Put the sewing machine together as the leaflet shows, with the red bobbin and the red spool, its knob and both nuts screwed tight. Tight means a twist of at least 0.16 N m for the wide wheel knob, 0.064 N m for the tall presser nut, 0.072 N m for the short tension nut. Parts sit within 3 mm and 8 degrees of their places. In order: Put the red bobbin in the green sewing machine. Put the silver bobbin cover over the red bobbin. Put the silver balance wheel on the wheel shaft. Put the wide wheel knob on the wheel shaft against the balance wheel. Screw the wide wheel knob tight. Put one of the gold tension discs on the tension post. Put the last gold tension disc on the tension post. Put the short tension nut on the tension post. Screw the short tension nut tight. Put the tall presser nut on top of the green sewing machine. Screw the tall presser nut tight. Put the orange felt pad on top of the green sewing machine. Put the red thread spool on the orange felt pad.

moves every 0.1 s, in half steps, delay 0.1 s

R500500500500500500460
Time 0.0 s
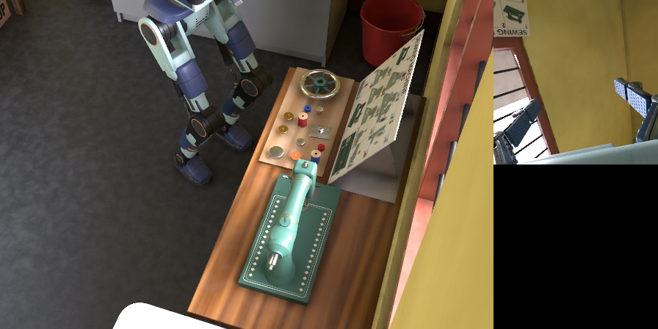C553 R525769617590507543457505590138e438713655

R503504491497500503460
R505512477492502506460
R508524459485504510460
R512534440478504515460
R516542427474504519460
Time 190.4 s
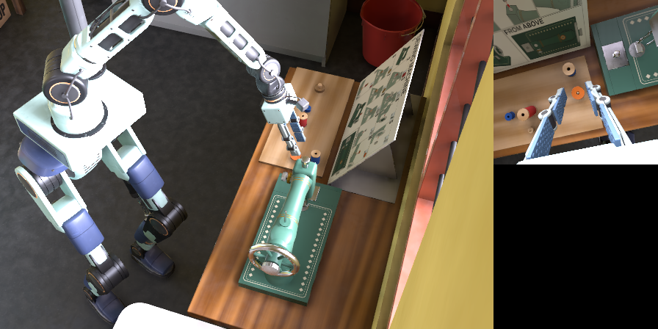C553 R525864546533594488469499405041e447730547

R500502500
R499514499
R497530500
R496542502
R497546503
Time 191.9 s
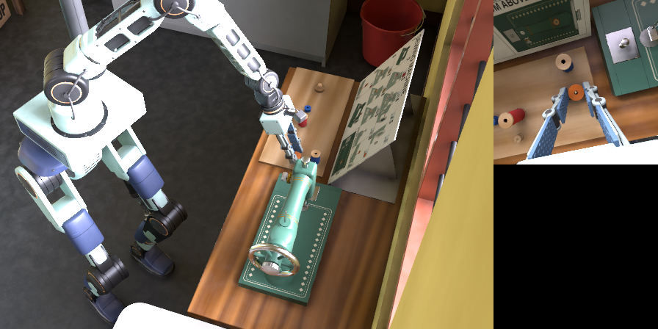C553 R524876546533594488469499405031e452737552

hold
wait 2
R500482500
R500462500500502500500
R496436493500504500500
R488422483500508500500
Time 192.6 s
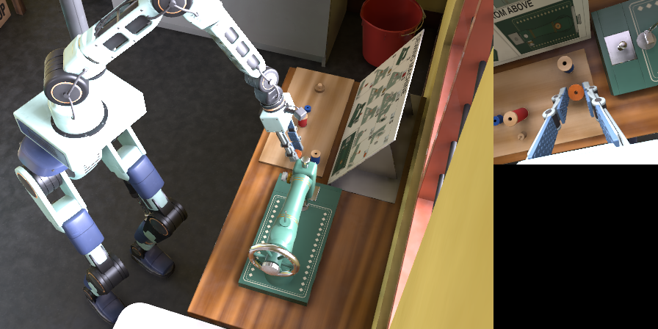C553 R523870546533594488468499405031e448732550

R473414467501514501500
R460416452500520503500e439442465
R454418444499524501500e434444468
R454418441500524500500e431448474
R457420438500526500500
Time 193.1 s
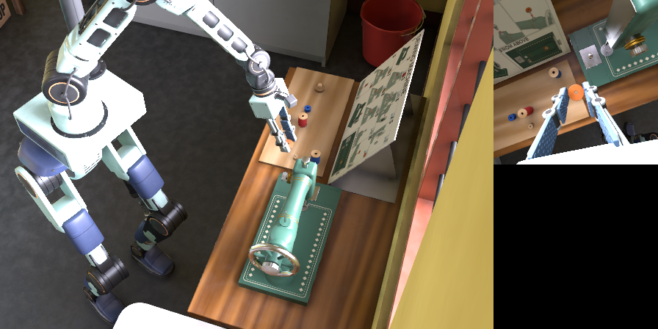C553 R516850537532593483455499411031e435720544

R461422433500526503500
R469428427500526503500
R475430419499526501500
R483438413499526501500
R490444408500526500500
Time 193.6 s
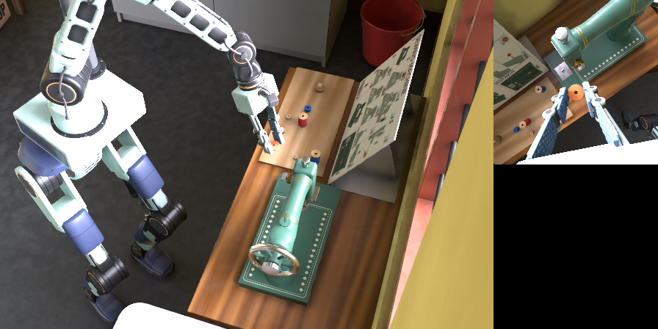C553 R506829518527594477435500424031e418710538

R497450401500526500500
R502454398500526500500
R506460399497524500500
R508460398497524500500
R511462398499524499500
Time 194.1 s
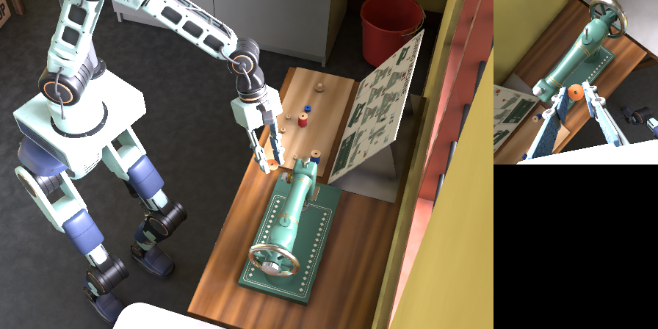C553 R505816491520594471419499441031e416709532

R518468399499524499500
R531482406499524499500
R538500418499522499500
R528520450499512499500
R513528477499506499500
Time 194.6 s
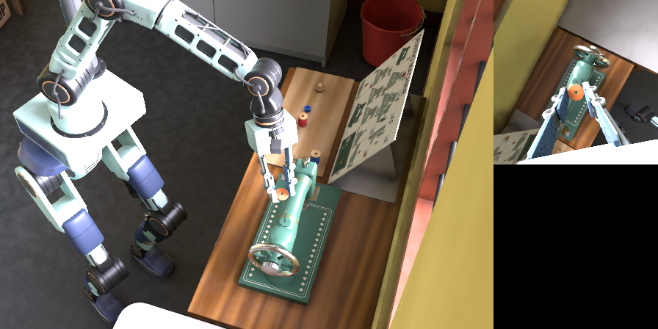C553 R512810464513594467407500462031e429717523

R503518494
R500508500
hold
hold
R500508500
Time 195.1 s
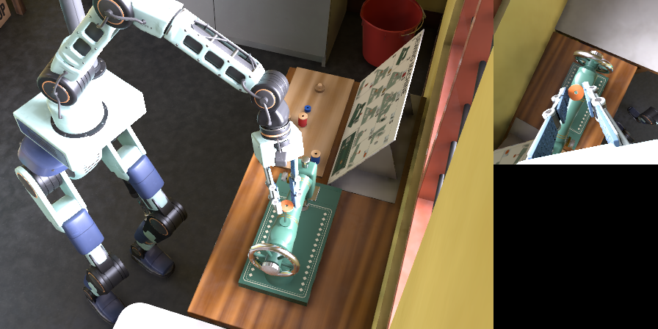C553 R513813463513593467407500463031e430718523

R499516499500500503500
R497518497
R499516499
R497514500
R500512500
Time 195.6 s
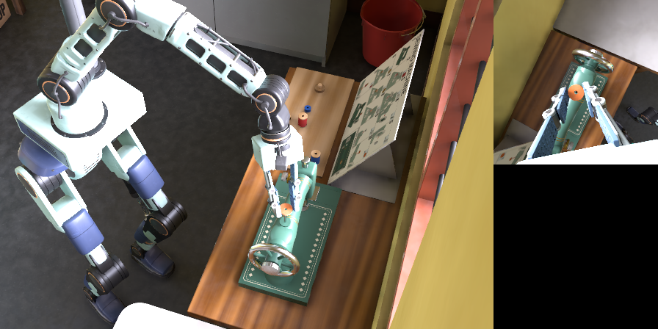C553 R512817462512594467407499463031e431719522

hold
hold
hold
R500516500
R500530500
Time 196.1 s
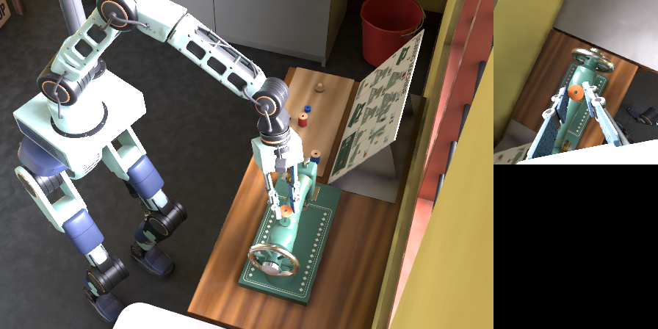C553 R513818462512593467407499463031e432720522

R500540500
R500538500
R500532500
R500524500
R500510500
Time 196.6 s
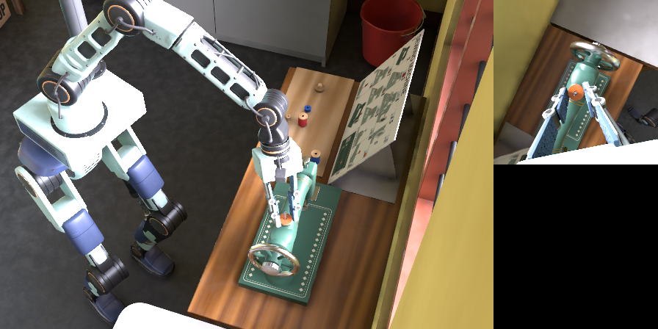C553 R512828462512594467407499463031e435722521

hold
hold
R500500500500500500514
R500500500500500500510
hold
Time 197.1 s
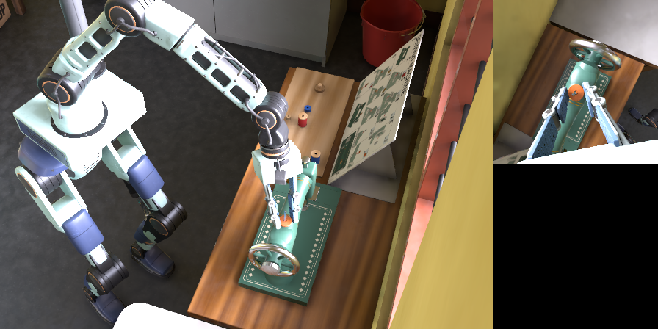C553 R512829462512594467407499463033e435722521

hold
hold
hold
R493492513
R488482530
R480470550
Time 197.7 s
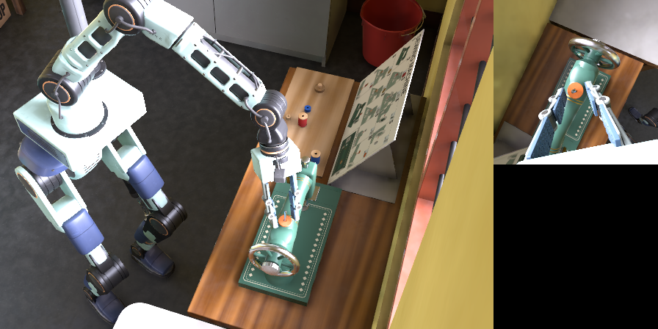C553 R511827465512593467407499463041e433720523

R477470566500498500500
R477486586501488501500
R481506600501476501500
R484518602500472500500
R484522605500470500500
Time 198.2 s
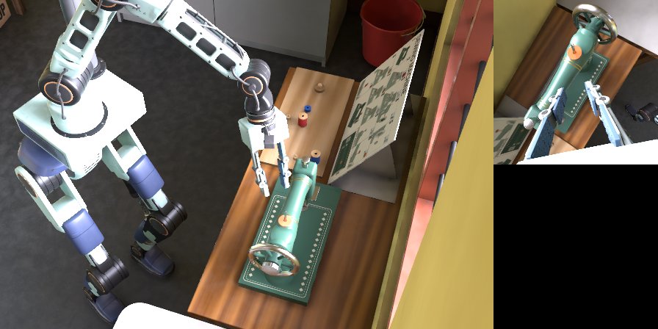C553 R506824486516593468412499452041e425714531

R488524607501470501500
R494526606501470501500
R501528605501470501500
R506532604501468501500
R516534603500468500500
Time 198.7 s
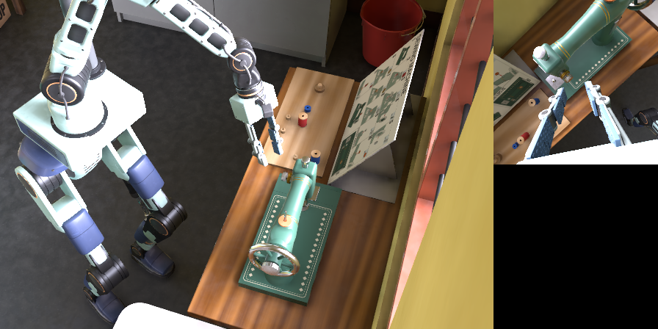C553 R505831514524593474429499430041e420710538

R525536600500468500500
R532538595500470500500
R539540593501470499500
R540540592501470499500
R541540593503470500500
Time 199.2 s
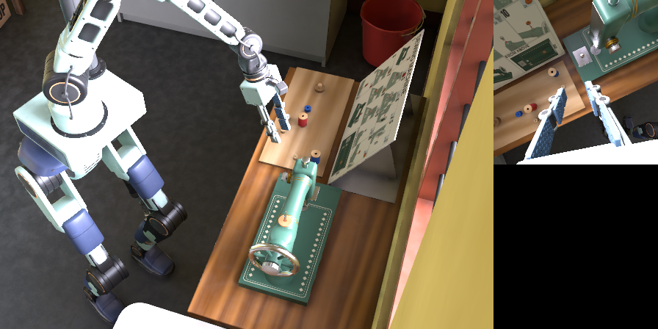C553 R513842541531593482453499412041e427714545

R543540592501470499500
R541540591500470500500
R540540595500468500500
R541538588501470499500
R537542584501472499500
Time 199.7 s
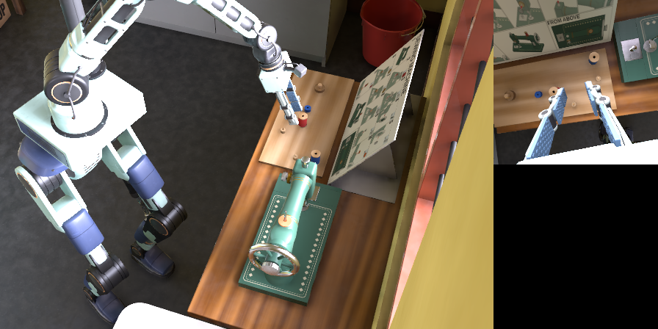C553 R525854568534594492482499402041e442727553

R532544571501476499500
R520542543500486497500
R509538517500494497500
R500522503501498499500
hold
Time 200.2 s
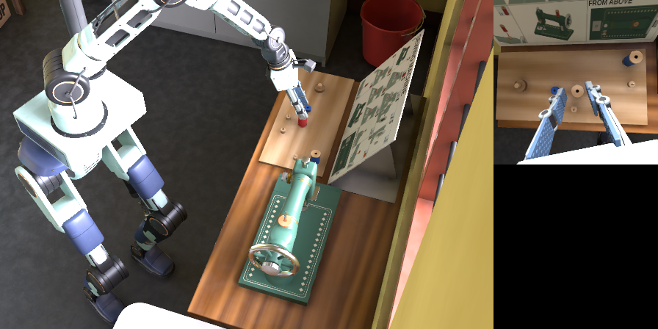C553 R530864579536593496494498400041e449735558

hold
hold
R501516499
R503530497e513518504
R501538499500500497500e514522508
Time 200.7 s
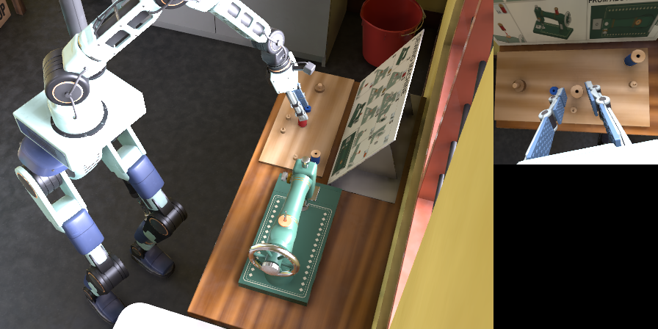C553 R530866578536593497494499400041e449735558

R501538499e513522512
R500532500500500500500e512520514
R500524500
R500512500
hold
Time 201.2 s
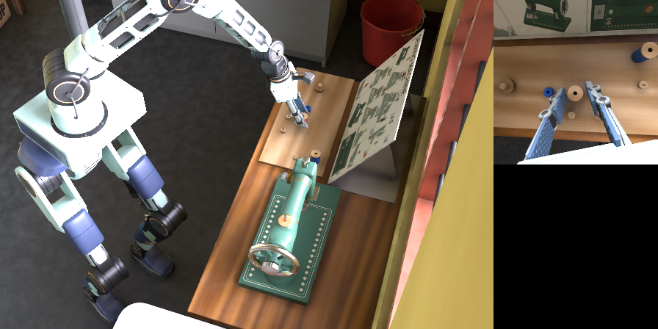C553 R530874578536593497494499400041e453741561

hold
R500500500500500500475
hold
hold
hold
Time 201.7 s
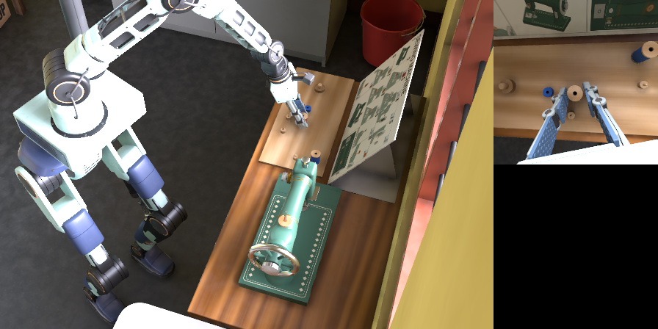C553 R530874578536593497494499400027e453741561

hold
hold
hold
hold
R500482500
R499460499
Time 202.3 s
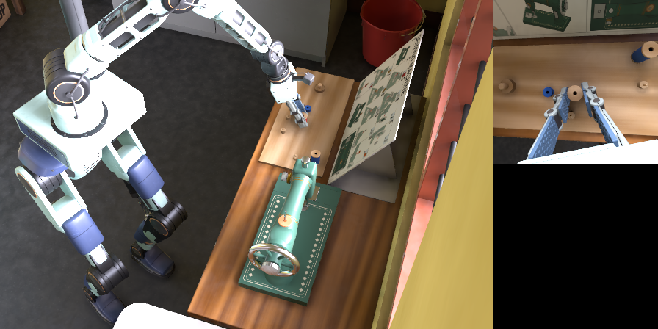C553 R530874578536593497494499400026e453741561

R496436493
R491422483500504500500
R480424457500512500500
R468434429500520500500
R462444415501524501500
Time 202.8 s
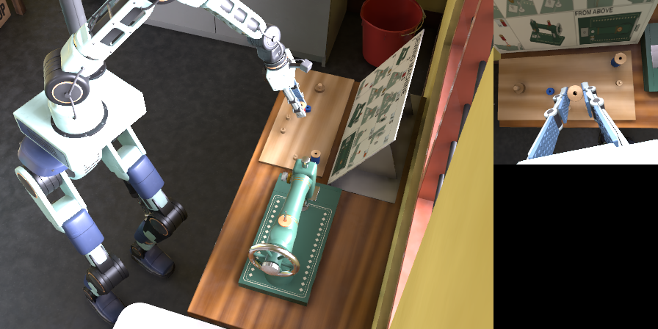C553 R527856572537593495488499401026e445730555

R460444411500526503500
R459442409499526501500
R460444414499524501500
R459444412499524501500
R462446412499526501500
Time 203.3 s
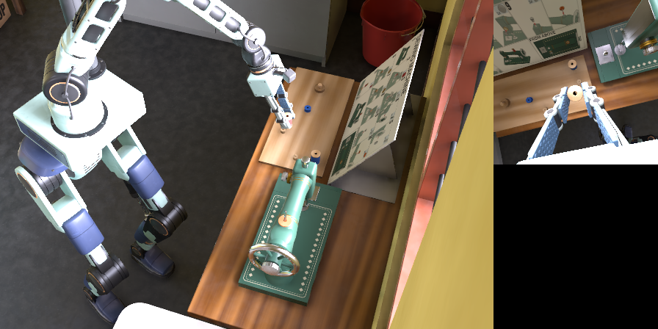C553 R516840548535593487465500406026e430716546

R463446411500526500500
R467446409500524500500
R471446405500526500500
R478448403499526501500
R487450403499524501500
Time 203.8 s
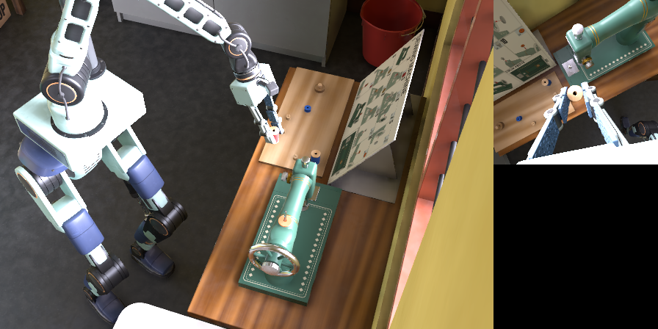C553 R506824520530593478442500419026e414708538

R491452401499524501500
R498456397500526500500
R504458397500526500500
R505458395500524500500
R506458396499524499500
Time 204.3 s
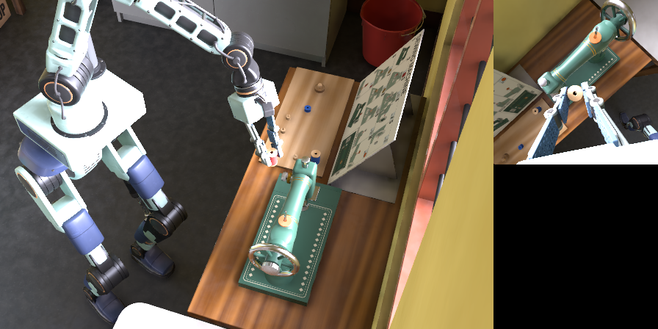C553 R505813495525593473426500433026e412708534

R511462395499526499500
R518472396499526501500
R529490401499524501500
R535508415499520501500
R526524445497514500500
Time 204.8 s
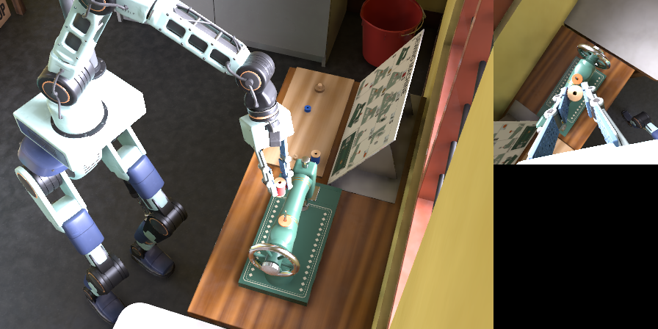C553 R510806468517593469413499451026e421712526

R512532476
R503520494
R500508500500500500500
hold
hold
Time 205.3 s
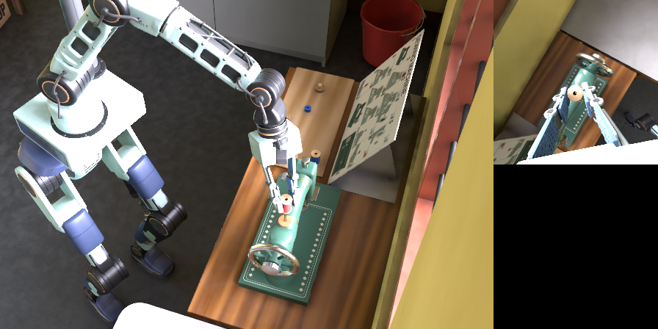C553 R512811462515593467410499455026e428717523

R500504500
R500510500
R500512500
R500510500
R500508500
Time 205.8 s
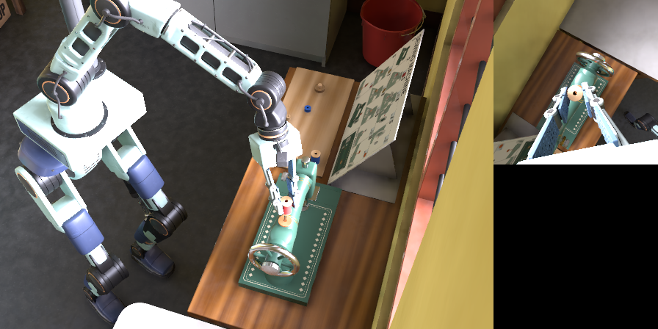C553 R513813462515593467411499455026e429718522

R500508500
hold
hold
hold
R500512500
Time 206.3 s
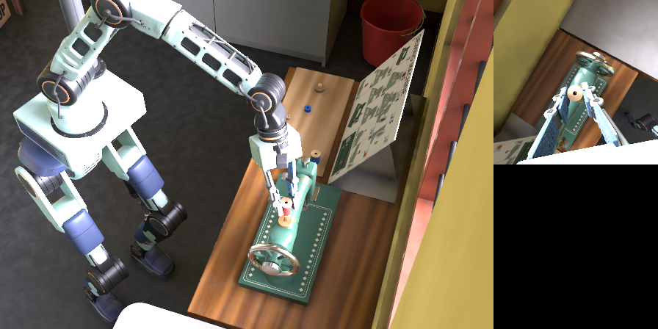C553 R513815462515593467411499455026e429718522

R500526500
R500536500
R500536500
R500530500
R500520500
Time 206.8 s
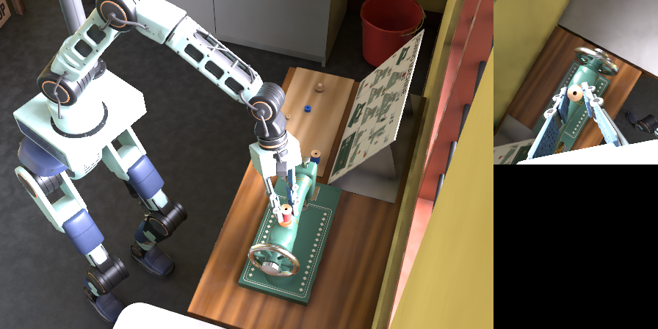C553 R513822462515593467411498455026e431720522

R500508500
hold
hold
hold
R500502500500500500515
R500502500500500500511
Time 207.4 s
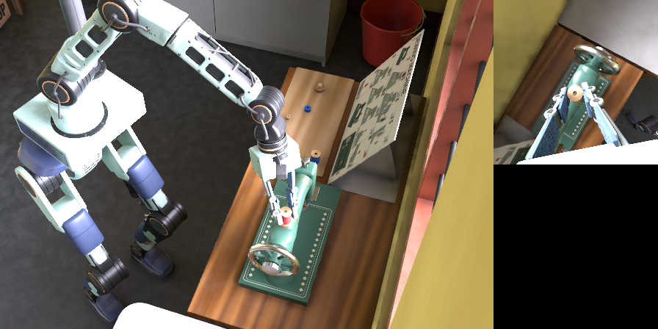C553 R513824462515593467411499455026e432720522

hold
hold
hold
hold
R493490513
R485480530
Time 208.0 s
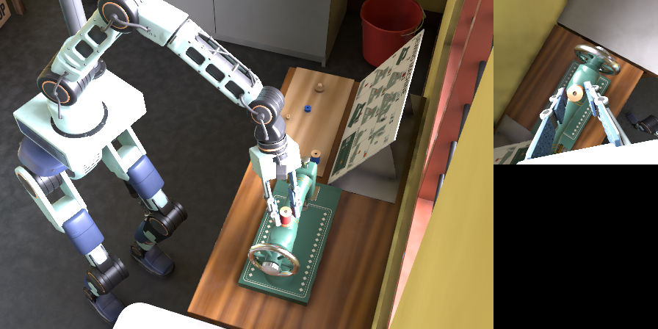C553 R512824462515593467411499455037e431719522

R475468548
R464458559
R447452563
R434450562
R428452556
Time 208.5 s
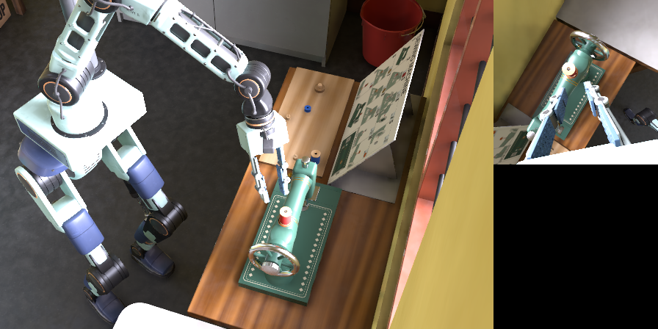C553 R504815475516593467411499455037e421712529

R432456549
R448466539
R467478527
R484490515
hold
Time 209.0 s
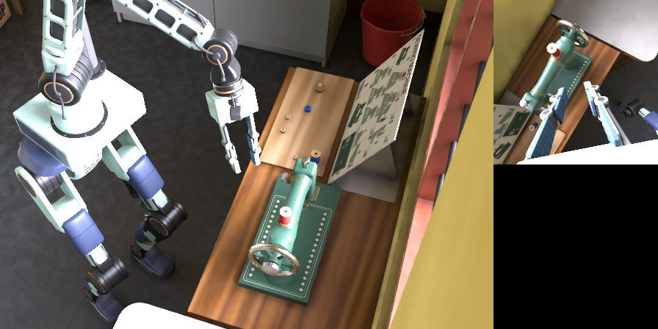C553 R489805487516593467411499455037e402704536

hold
hold
hold
hold
hold
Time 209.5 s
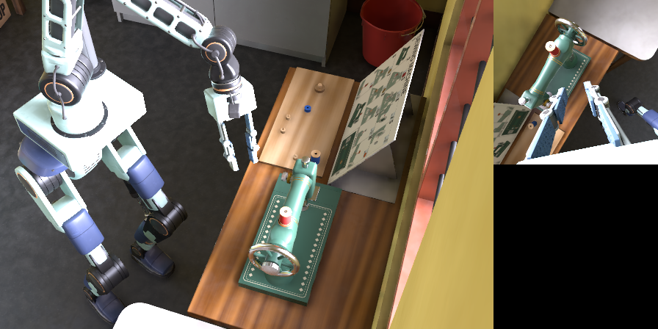C553 R488804487515593467411499455037e401704536

hold
hold
hold
hold
hold
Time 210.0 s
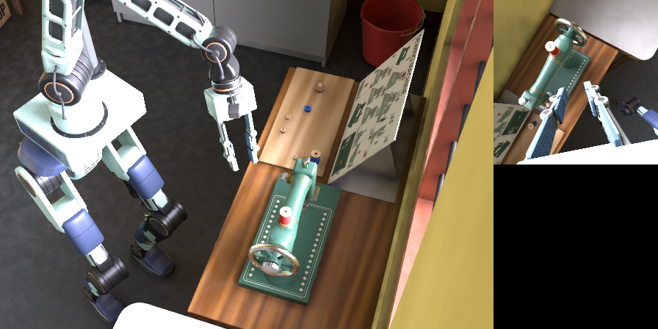C553 R488805487515593467411499455037e402704536

done
